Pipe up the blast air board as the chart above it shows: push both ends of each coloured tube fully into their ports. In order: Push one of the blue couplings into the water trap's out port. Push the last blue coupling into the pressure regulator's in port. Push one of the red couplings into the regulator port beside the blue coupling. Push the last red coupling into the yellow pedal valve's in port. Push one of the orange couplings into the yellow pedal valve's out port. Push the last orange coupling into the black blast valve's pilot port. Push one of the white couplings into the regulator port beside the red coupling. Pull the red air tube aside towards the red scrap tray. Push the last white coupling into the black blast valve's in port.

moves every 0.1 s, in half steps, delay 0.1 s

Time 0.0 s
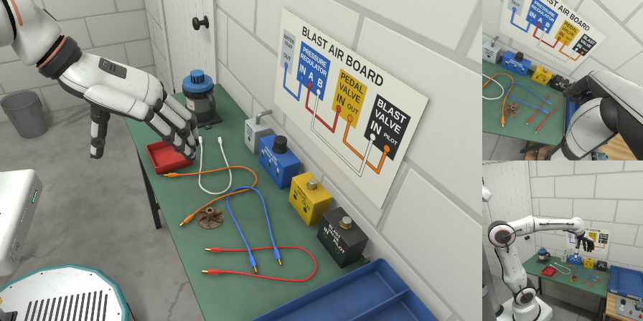C542 R457602374500600500598500518136t521485675i530648677m506649678r482650673l460647646e324535379

hold
B503496505
B511487518
B521476535
B530466549
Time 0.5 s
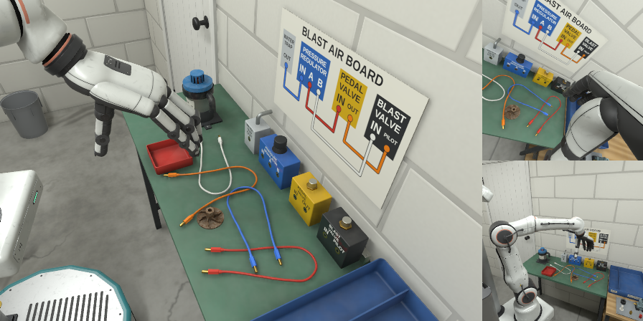C542 R460602376500600500598500522136t521484675i530648677m506649678r482650673l460647646e326535377

R504502497 B536461557
B536460558
B532464553
B525472542
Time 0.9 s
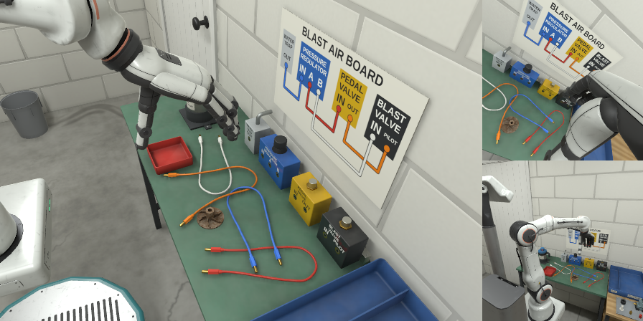C542 R477602386500600500593500538136t521484675i530648677m506649678r482650673l460647646e343535365

B516483527
hold
hold
hold
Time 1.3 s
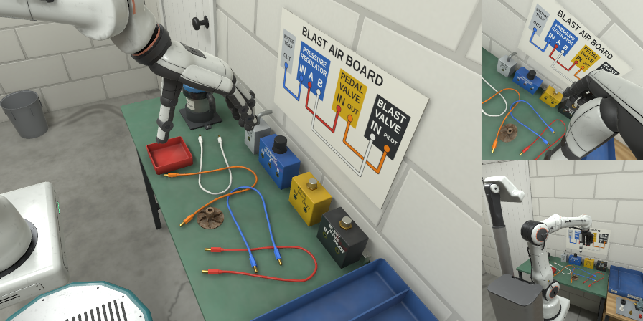C542 R483602391499600500590501544136t521484675i530648677m506649678r482650673l460647646e353535360

hold
hold
hold
hold
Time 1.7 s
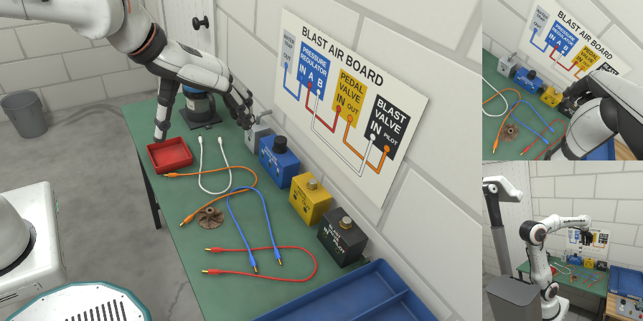C542 R482602391500600500590500544136t521484675i530648677m506649678r482650673l460647646e352535360

hold
Ri499500500m500496500
Ri497500500m500472496r500482502l500495503
Ri494500500m501433475r500445491l503462510
Ri493500499m502424442r502415453l509421491
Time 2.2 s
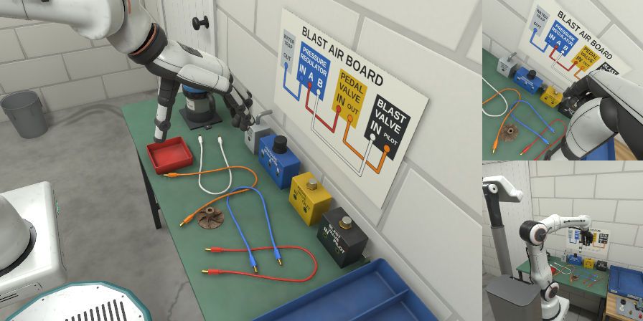C542 R482602391500600500590500544132t521485675i528648677m506627675r482636674l460642648e353535360

Rm503451438r504433429l510419449
Rm502484459r502473441l505455435
Rr501496474l500493457
Rm500499495
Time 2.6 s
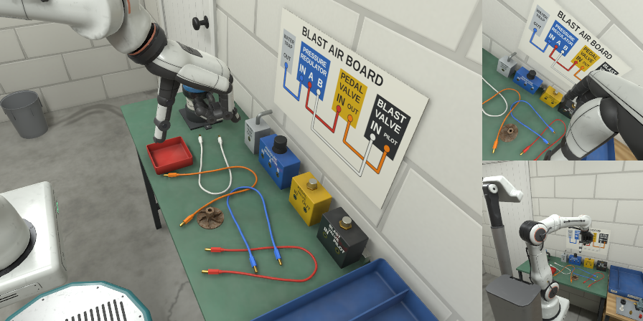C542 R482602391500600500590500544097t521484675i522643678m509562608r485557601l469553595e352535360

Rt500501500i500501500r501500494l501501493
R509514499500504506500t500506501i500495500
R520532497502510513500t500511501i500490500
R530544494505516521500t500515501i500488500
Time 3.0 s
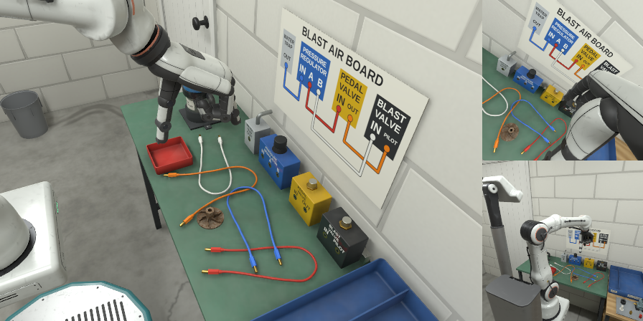C542 R483604391497600500591503542090t522489676i522639678m509562606r486557594l470556585e354534360

R531544492506522524500t500513501i500489500
R528540493506528524500t500512500i500488500
R525538494504530523500t500512500i500489500
R524534494503528520500t500510500i500489500
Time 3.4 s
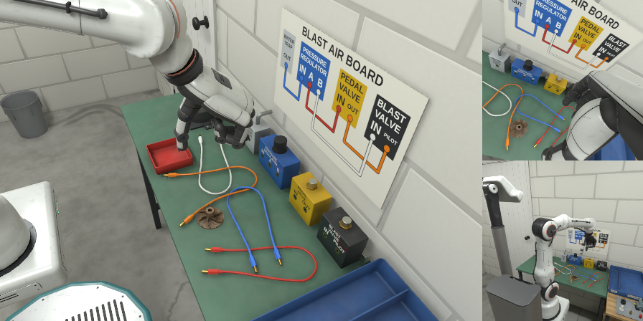C542 R489613390479598507595519525064t522506677i522623678m509562606r486557594l470555585e368534362

R522534493504528518500t500510500i500488494
R522532493503532520500t500509498i500488487
R521530495501532520500t500509494i502489480
R521530495500530517500t500509488i502490485
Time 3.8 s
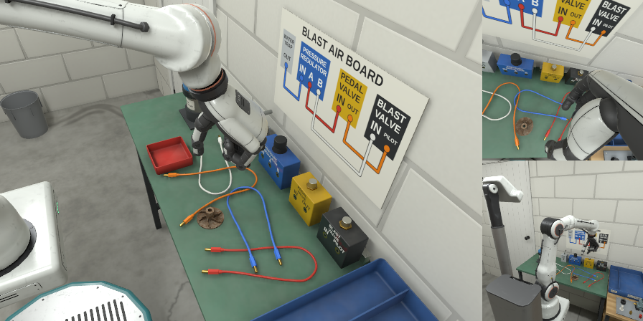C542 R493620389466593516594534504042t522520676i522606668m509562606r486557594l470555585e381535363

R519532494498532516500t501508484i502490493
R517530494498532516500t500504491i501491499
R517528495498532516500t501506490i500495500
R517528494497534514500t501510494i500497500
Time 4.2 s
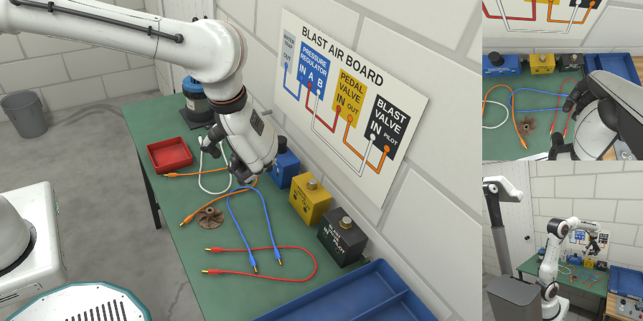C542 R497627388459588525587546482027t523529660i525593657m509561605r486557594l470555585e391537364

R517528495495534513500t502510496
R515526495495532513500t501508499
R515526495493532512500t500501499i501494498m500500499r499500499l500500499
R515526495493534512500t500496500i500499500m500501500r499500500l501500500
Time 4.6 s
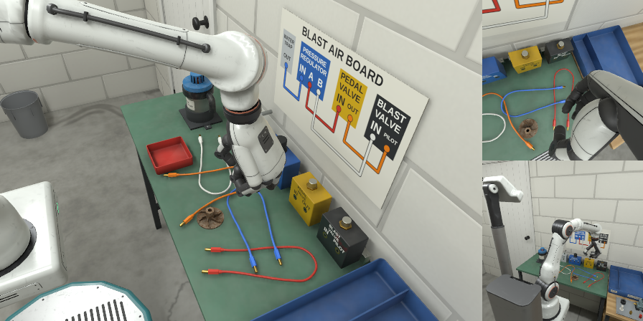C542 R501633388457584533574554459014t524541655i525592657m509561605r486557594l470555585e400540365

R514526497491534512500t500501500l501500500
R514526497492534510500
R512524496490534509500
R512524496490534509500
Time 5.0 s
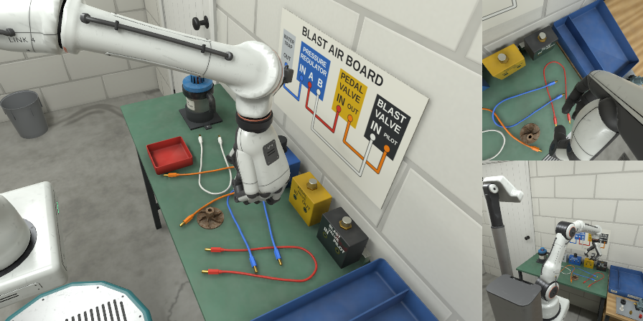C542 R504639387459582540555557439014t524541655i525591657m509562605r486557594l470556585e408544366

R512524496489534507500t500501500
R512524496489534507500
R510522497487534506500
R510524497485532505500
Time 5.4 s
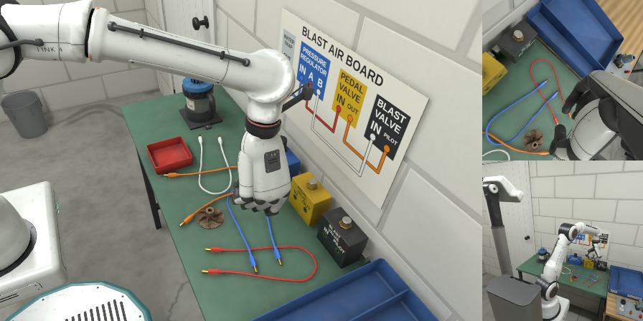C542 R508644387466584543533553422013t524542655i525591657m509562605r486557594l470556585e414548368

R509524499486532503500
R511524500487534502500
R511522500485534501500
R511522498485532501500
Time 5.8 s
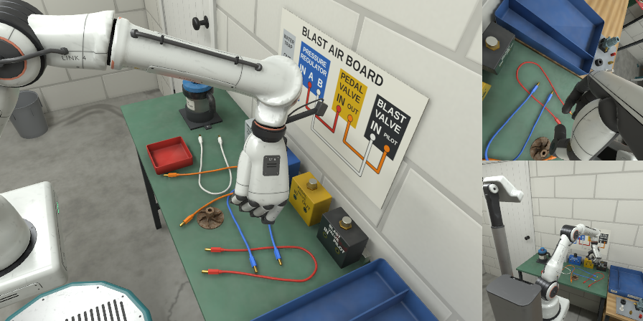C542 R511650386475587541510545411013t524542655i525591657m509562605r486557594l470556585e420552371

R509524499483532500500
R509524499483532500500
R510522502484532498500
R510524502482532498500
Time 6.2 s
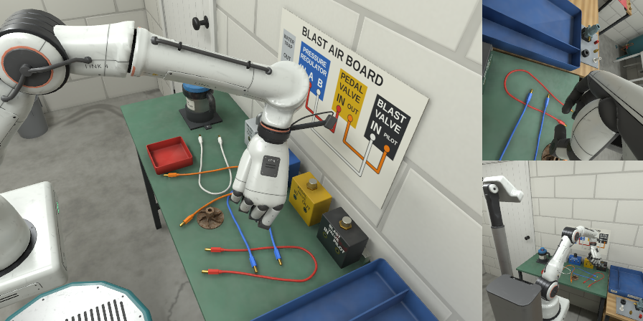C542 R514656386484592535487533406013t524542655i525591657m509562605r486557594l470556585e425557374

R508524501480532497500
R508524501481530495500
R508524501481530493500
R508524501481530493500
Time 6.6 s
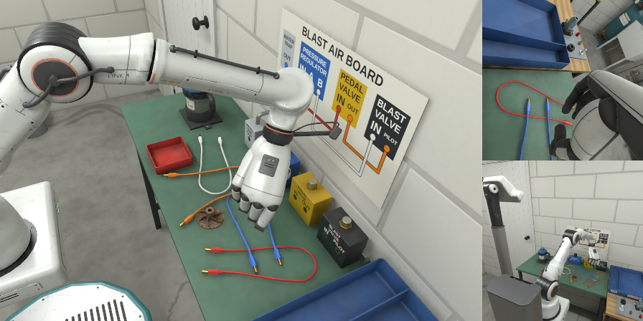C542 R517661386494597523466520408013t524542655i525591657m509562605r486557594l470556585e431563378

R509526503479530492500
R509526503480530491500
R508528503480528491500
R508528501480528491500
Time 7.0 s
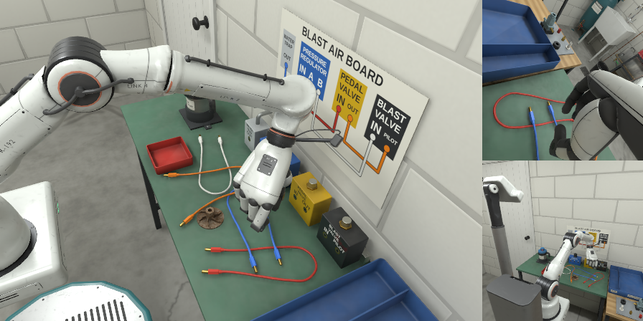C542 R520667385504600508446509416013t524542655i525591657m509562605r486557594l470556585e435570382

R509528503479528488500
R509530503480528486500
R508532503480528486500
R508536503480526486500
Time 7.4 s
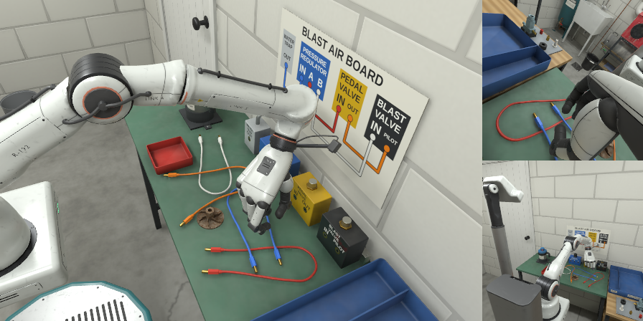C542 R523674385513599490430502429013t524542655i525591657m509562605r486557594l470556585e440580386

R509540503480526484500
R508546501487518489500
R509548499493508495500
R505530498498502499500
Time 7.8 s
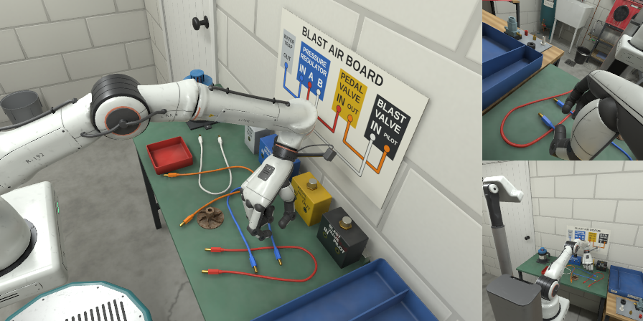C542 R525683385518595475419500441013t524542655i525591657m509562605r486557594l470556585e445592390

R500512500
hold
hold
hold
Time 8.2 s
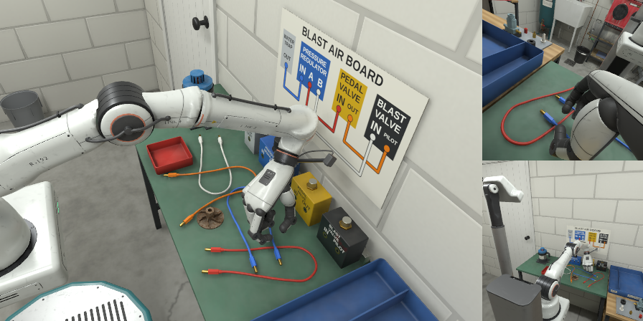C542 R526686385518595475419500442013t524542655i525591657m509562605r486557594l470556585e446596391

hold
R499498497
R499496497
hold
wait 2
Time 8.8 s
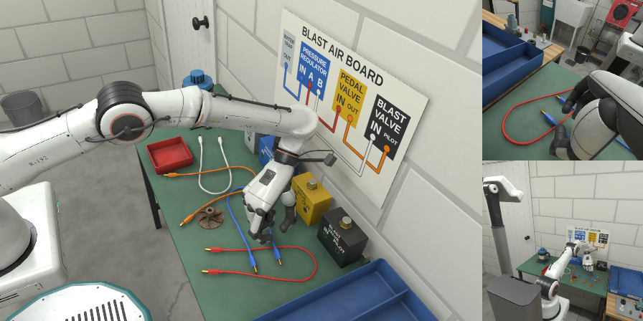C542 R526686385518595475419500441013t524542655i525591657m509562605r486557594l470556585e446595390

R498510487500496500500
R501520473500492500500
R502528471500492500500
R502530477500494500500
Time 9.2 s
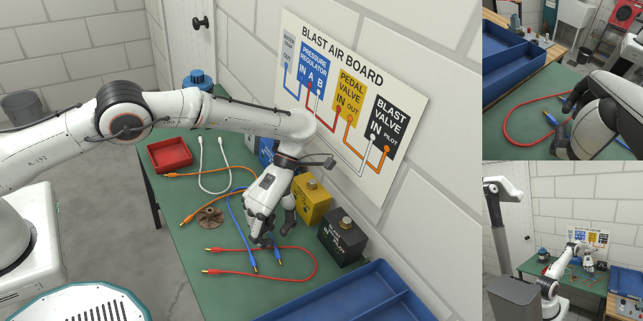C542 R526688382519595475421500439013t524542655i525591657m509562605r486557594l470556585e446595389

R501530485500496500500
R499528491501496498500
R499526496501498498500
R498522499
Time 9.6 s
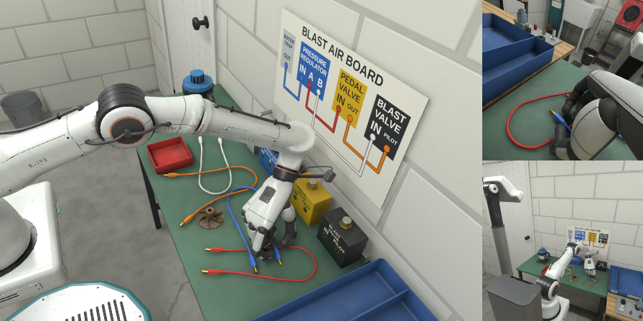C542 R527695379520595476423500436013t524542655i525591657m509562605r486557594l470556585e447596388

R498514499
hold
Rt499498502
Rt499498503
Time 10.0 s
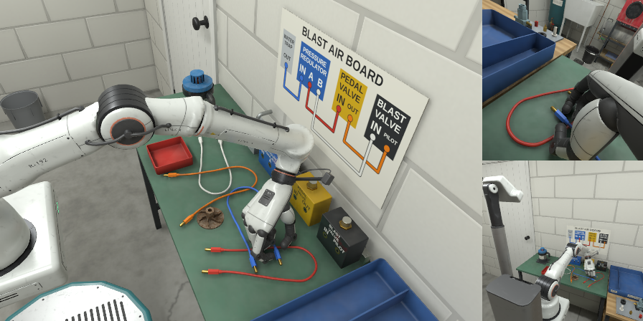C542 R527697379521595477423501436011t525544653i525591657m509562605r486557594l470556585e447596389

Rt499499503i500497500
R495508496t499502502i500494499
Rt499503502
R496508494t500498502i501495500
Ri501495500
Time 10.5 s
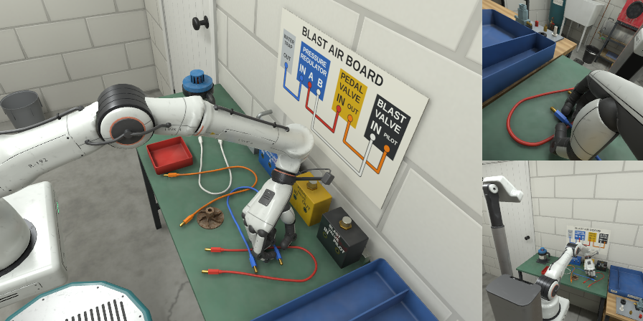C542 R528697379521595477423501436008t525545653i525586656m509562605r486557594l470556585e447596389

Ri501495500
Ri500495500
Ri500495500
Ri501495500
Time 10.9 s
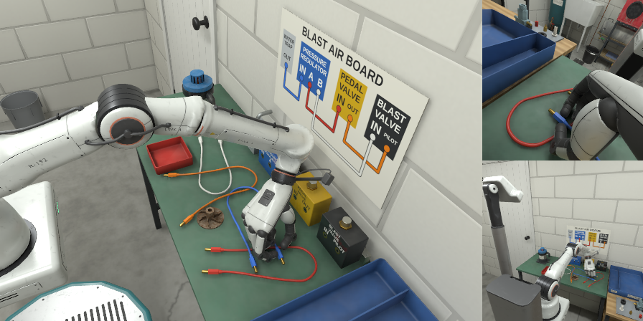C542 R527697379521595477423501436006t525544653i526581657m509562605r486557594l470556585e447596388

R497502497i501494500
R497496497i501494500
R497490497i500495499
R497482497t500504500i500498499
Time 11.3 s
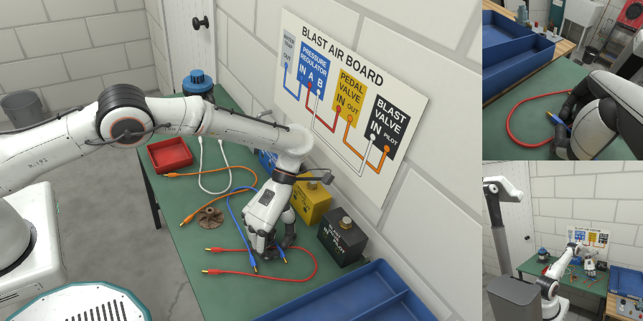C542 R527697379520595477423501436004t525543654i527574657m509562605r486557594l470556585e447596388

R498474499t500509498i500496497m500500498r500500497l500500498
R498470499t500511497i501493496m500500495r500500496l500500496
R498470499t500507498i501494497r500500496l501500496
R498472499t501508497i502493496m500500495r500500496l501501496
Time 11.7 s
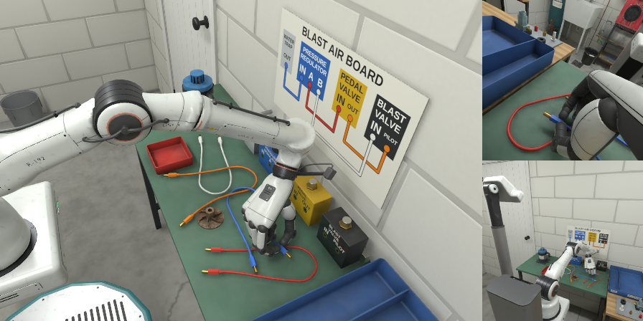C542 R527691378520595476423500436000t524547655i527573657m509562602r486557591l470556582e446594388

R498482499m500500496r500501496l501501496
Rt501508497i501493496m500500496r500501496
Rm500500496r500501496l500501497
Rm500500496r500501496l500501497
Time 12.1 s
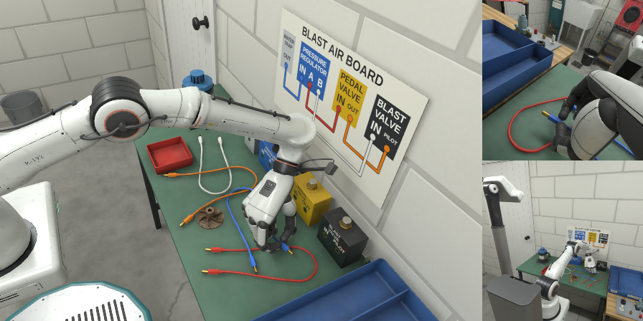C542 R527689378520595476423500436000t524547655i527572656m509562596r486557586l470557577e446592388

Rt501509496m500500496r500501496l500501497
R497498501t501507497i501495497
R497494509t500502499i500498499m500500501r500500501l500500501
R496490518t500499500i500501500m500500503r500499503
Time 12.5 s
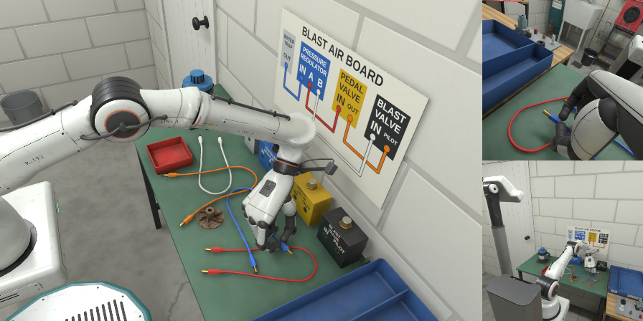C542 R527689379520595476423500436000t524547655i527572657m509562592r486558582l469558574e446592388

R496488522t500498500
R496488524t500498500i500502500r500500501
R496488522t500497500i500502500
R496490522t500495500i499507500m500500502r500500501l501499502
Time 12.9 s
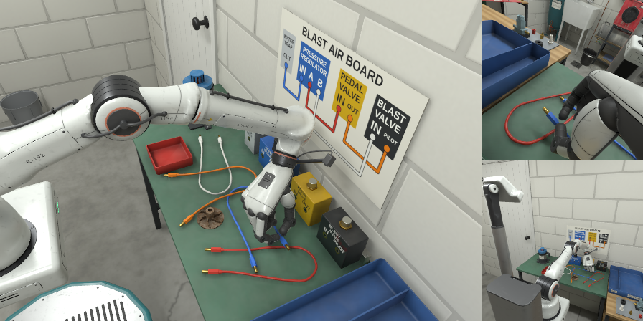C542 R526686384520595476423500436002t524545655i527574657m509562595r486557584l469558576e445592390

R497494514t500491500i498516500m500498505r500500504l501498505
Rt500494500m500499507r500500505l501498506
R499498497t500499500m500500507r499501505l500499505
Rt500503500r500500503
